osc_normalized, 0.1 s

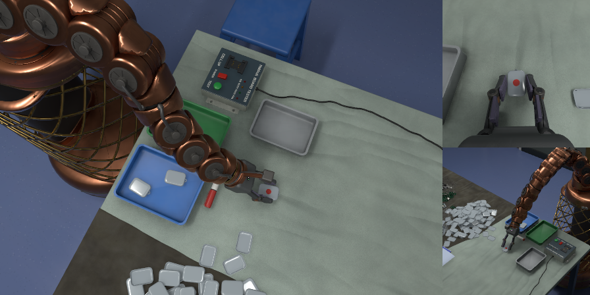R 757 -97 26, 68 12 -72, 18 -98 0, 37. Camera 722 -302 910, -13 28 -95, 92 40 -1

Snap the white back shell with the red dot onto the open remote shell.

[0.000, 0.000, 0.000, 0.000, 0.000, 0.000, 0.02]
